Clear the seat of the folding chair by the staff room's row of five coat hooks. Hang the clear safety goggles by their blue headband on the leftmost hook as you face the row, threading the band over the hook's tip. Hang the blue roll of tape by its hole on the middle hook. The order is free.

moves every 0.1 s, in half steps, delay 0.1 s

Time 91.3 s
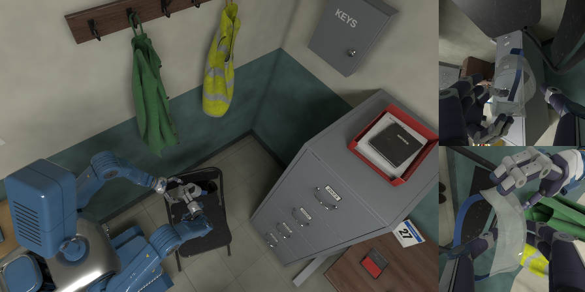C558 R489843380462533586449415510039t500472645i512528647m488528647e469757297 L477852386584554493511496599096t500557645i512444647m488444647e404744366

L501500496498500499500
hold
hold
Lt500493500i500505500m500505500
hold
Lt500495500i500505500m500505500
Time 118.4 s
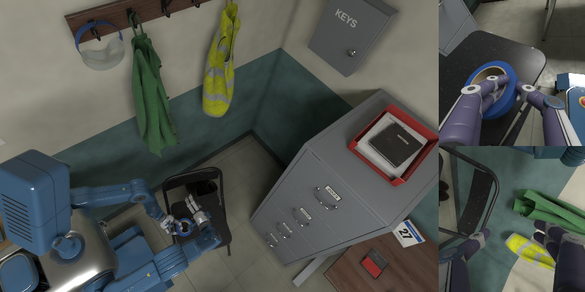C558 R498820361462533586449415510074t500454646i512545647m488545647e477737276 L474929348562571466435522427009t500512645i512488646m488486647e424807366

R499456498e515486523 L497454497e492476506
R499454498e515486523 L497452495e492474506
R497450497e513482520 L497448495e494470507
R497452497e513484522 L495450495e492472506
R497454497e515486523 L495452495e492474506
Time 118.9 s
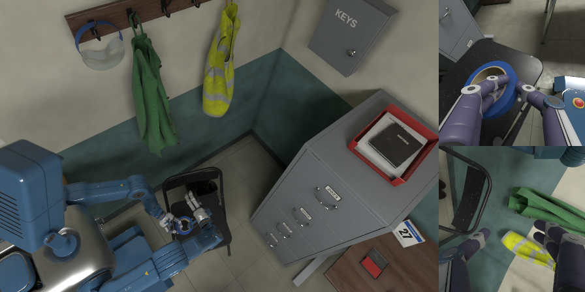C558 R498807361462533586449415510074t500454646i512545647m488545647e477722276 L474916348562571466435522427009t500512645i512488646m488486647e424793366

R499454498e515486523 L497452495e492474506
R499452498e513484522 L497450495e492472506
R497452497e513486522 L495450495e492472506
R497454497e513488522 L495450495e492474506
R497454497e515488523 L497452495e492474506
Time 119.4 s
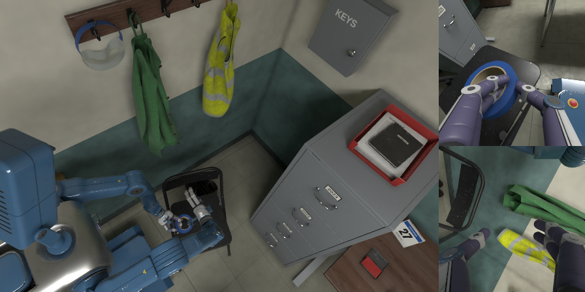C558 R498796361462533586449415510074t500454646i512545647m488545647e477713276 L474905348562571466435522427009t500512645i512488646m488486647e424784366

R499454498e515486523 L497452495e492474506
R499452498e515486523 L497450495t500480489m500518492e492472506
R497454497e515486523 L495450495e492474508
R497454497e515488523 L495452495e492474508
R497454497e515488523 L495452495e492474508
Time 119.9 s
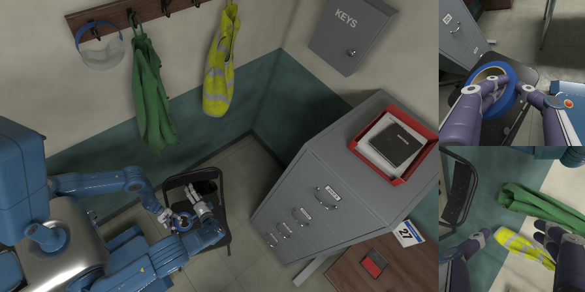C558 R498783361462533586449415510074t500454646i512545647m488545647e477699276 L474892348562571466435522427008t500512645i512488646m488486646e424770366

R497456497e515490523 L497454495e492478508
R497462497e516494525 L497460495e490484508
R499472498e518504526 L495470495498500499500e488494507
R499482498e518514526 L495480495e488504507
hold
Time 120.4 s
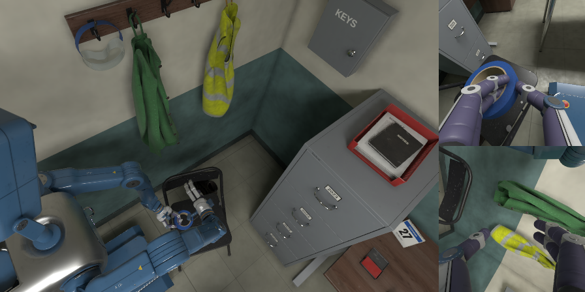C558 R498775361462533586449415510074t500454646i512545647m488545647e477690276 L474884348562570465435522427008t500512645i512488646m488486646e424762366

hold
hold
hold
hold
L504474516507504496500
L511454536517506490500
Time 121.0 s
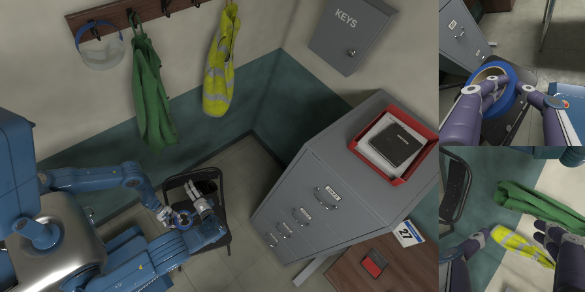C558 R498775361462533586449415510074t500454646i512545647m488545647e477690276 L474884348562570466435522428008t500512645i512488646m488486646e424761366

L518436555526508488500
L521428562528508487500
L524418566531508486500
L522418566532506488500
L525412569532504488500
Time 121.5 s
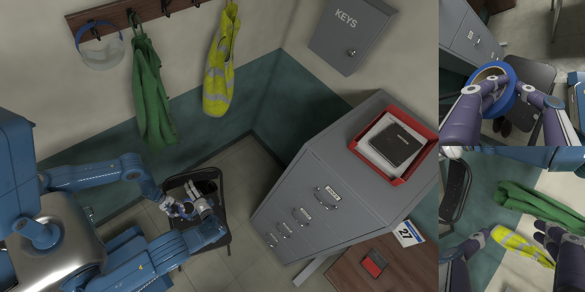C558 R498775361462533586449415510074t500454646i512545647m488545647e477690276 L480867365568570479434546440008t500512645i512488646m488486646e426743370

L524412564532504488500
L523412562532502488500
L520412563532500488500
L519412561532498490500
L519408561532496490500
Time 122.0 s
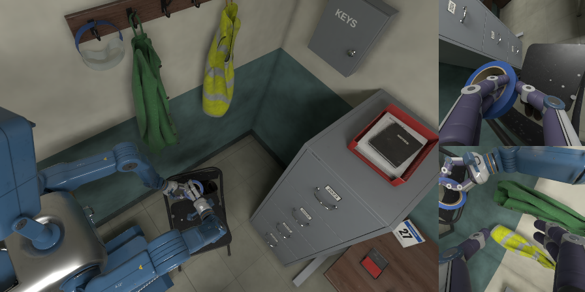C558 R498775361462533586449415510074t500454646i512545647m488545647e477690276 L487845384574567498439567458008t500512645i512488646m488486646e424724370

L517408559529496491500
L517408559529496491500
L513408557529494491500
L512408557529492491500
L512404555529490491500
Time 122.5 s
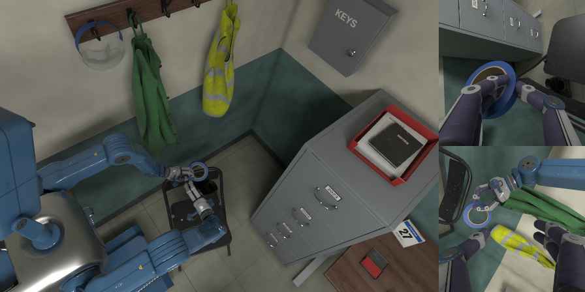C558 R498775361462533586449415510074t500454646i512545647m488545647e477690276 L492821401579559519446580476008t500512645i512488646m488486646e420708368

L511404553527488491500t500480490m500519491
L509404552527488491500
L507402552527488493500
L505400551525486492500
L502400548523484492500
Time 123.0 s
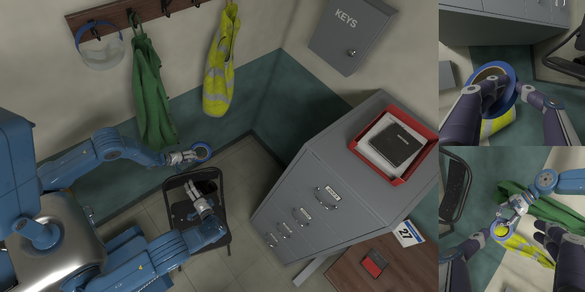C558 R498775361462533586449415510074t500454646i512545647m488545647e477690276 L495796416579546540453588492008t500513645i512488646m488486646e414695364

L500400546523484492500
L500398546522484489500
L499398543522484489500
L495398542519482491500
L493394542517480490500
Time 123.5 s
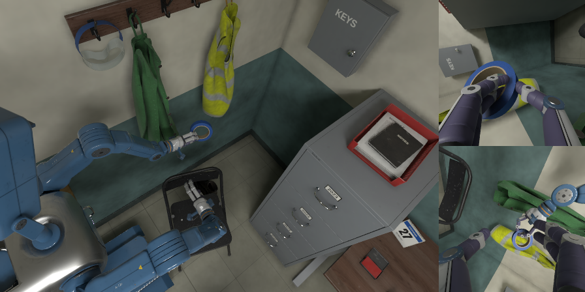C558 R498775361462533586449415510074t500454646i512545647m488545647e477690276 L495769430576530558461592503008t500513645i512488646m488486646e408685360

L492392539515480490500
L490392537515480490500
L489394534514480487500
L487396532512480487500
L487392532510480486500
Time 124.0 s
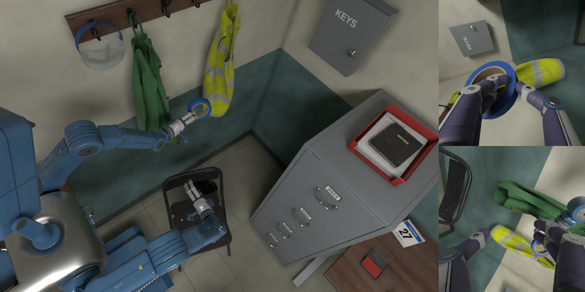C558 R498775361462533586449415510074t500454646i512545647m488545647e477690276 L493742441566515574469595508008t500513645i512488646m488486646e402678356

L486392529508480486500
L484390527506480485500
L484390522505482483500
L484386522503482480500
L482390520501484482500
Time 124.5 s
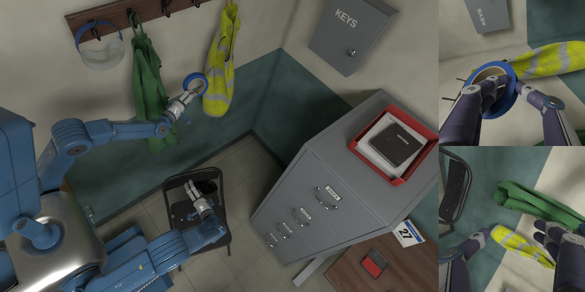C558 R498775361462533586449415510074t500454646i512545647m488545647e477690276 L490713450553503585481598509008t500513645i512488646m488486646e396673354

L483390518499486479500
L483390516496486476500
L482388514494488476500
L482388512494492476500
L482384512493494473500
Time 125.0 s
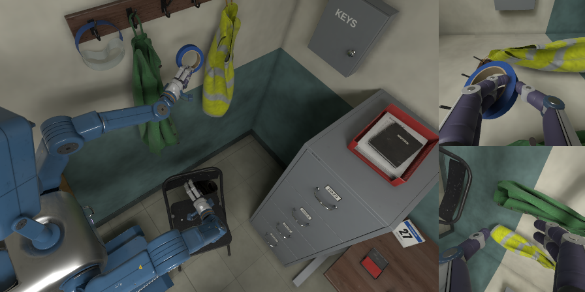C558 R498775361462533586449415510074t500454646i512545647m488545647e477690276 L486684455542497591500600504008t500513645i512488646m488486646e391669354

L482388512493496473500
L483390510491498473500
L481396507493500473500
L480402505493502473500
L478412504494504476500
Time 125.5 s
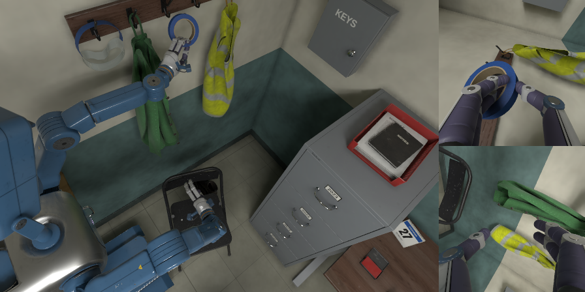C558 R498775361462533586449415510074t500454646i512545647m488545647e477690276 L483656459539495592523597496008t500513645i512488646m488486646e389669358

L481434501496504482500
L484464498501502490500
L489490495501502496500
hold
hold
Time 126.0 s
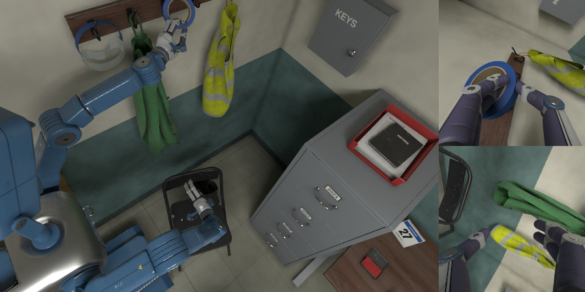C558 R498775361462533586449415510074t500454646i512545647m488545647e477690276 L481644461541493591534594492008t500513645i512488646m488486646e388670360

hold
hold
L489504493
hold
L489504493
Lt500481491i500517492m500519491
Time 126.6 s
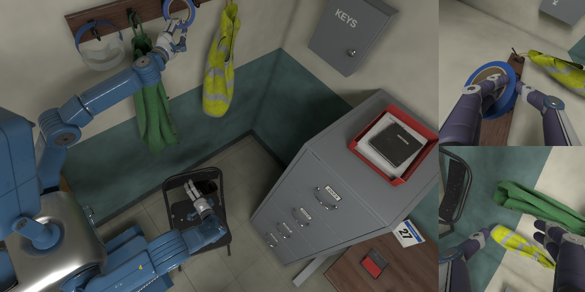C558 R498775361462533586449415510074t500454646i512545647m488545647e477690276 L481644461541493591534594492008t500513645i512488646m488486646e388670360

hold
hold
L482504512502498499500
L474506528505496497500
L469508539505494497500
L468508541505494497500
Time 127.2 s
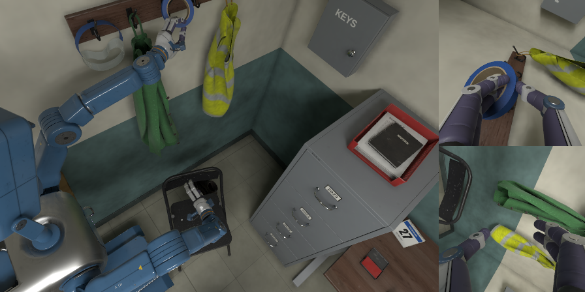C558 R498775361462533586449415510074t500454646i512545647m488545647e477690276 L480644464539491591535594494008t500513645i512488646m488486646e388670362

L467514537505494497500
L469520531505492497500
R497498495 L470526525504492499500
L471534523502492499500
L474538520500492500500
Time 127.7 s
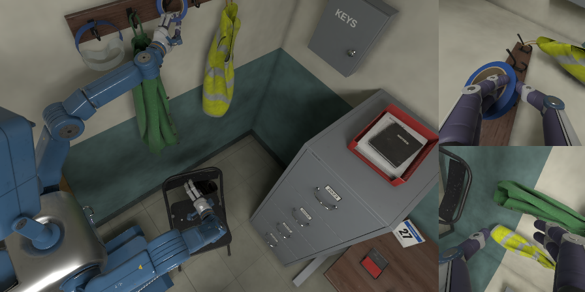C558 R498775361462533586449415510074t500454646i512545647m488545647e477690276 L474648476533487593536593500008t500513645i512488646m488486646e387673369

L477536515500492500500
L483530508500494500500
L487526501502494501500
L488522497502494501500
L491520495500494500500
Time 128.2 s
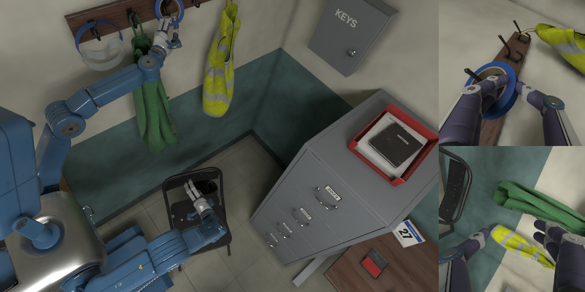C558 R498775361462533586449415510074t500454646i512545647m488545647e477690276 L472656480528487595536593502008t500513645i512488646m488486646e388674371

L491514495
hold
hold
hold
hold
hold
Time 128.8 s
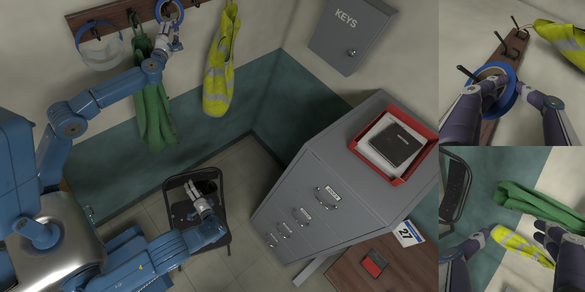C558 R498775361462533586449415510074t500454646i512545647m488545647e477690276 L472658481526487596536593502008t500513645i512488646m488486646e389675371

L490500491
hold
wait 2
L489504493t500490496i500508497m500510496
Lt500501500i500501500m500501500
Lt500502500i500498500m500498500
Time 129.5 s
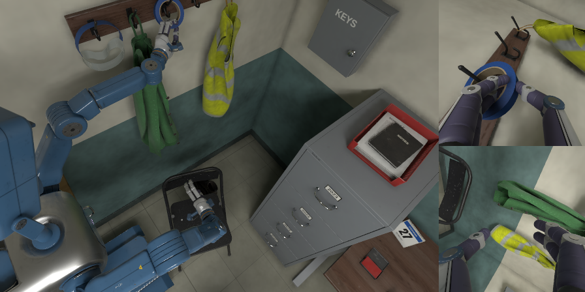C558 R498775361462533586449415510074t500454646i512545647m488545647e477690276 L472658481526487596536593502009t500513645i512488646m488486646e389674371

Lt500504500i500495500m500496500
Lt500510500i500488500m500489500
L490500491t500518500i500484501m500485500
L491502479t500516499m500489500
L491504462t500507500i500492500m500494500
